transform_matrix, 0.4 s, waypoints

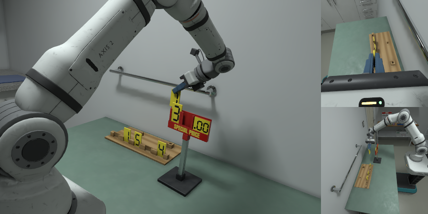R 665 36 338, 6 76 -64, 100 -9 0, 4. Base. Camera -116 -381 540, 81 50 -30, 55 -83 10
matrix: 0.056 0.996 0.065 0.665 0.640 -0.086 0.763 0.036 0.766 -0.001 -0.643 0.338; gripper: 0.004
base: 0.000 0.000 0.000

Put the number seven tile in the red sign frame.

matrix: 0.066 0.995 0.072 0.644 0.638 -0.098 0.763 -0.098 0.767 -0.005 -0.642 0.384; gripper: 0.000
